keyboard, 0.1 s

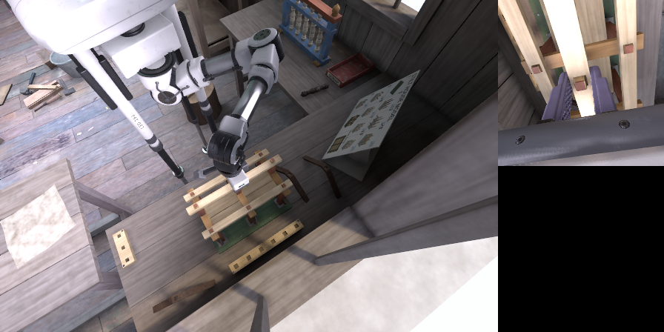R -83 668 262, 0 100 1, -52 -1 85, 23. Base. Camera 956, -6 90 43, 100 6 0

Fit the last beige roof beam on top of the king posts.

> f2 x23
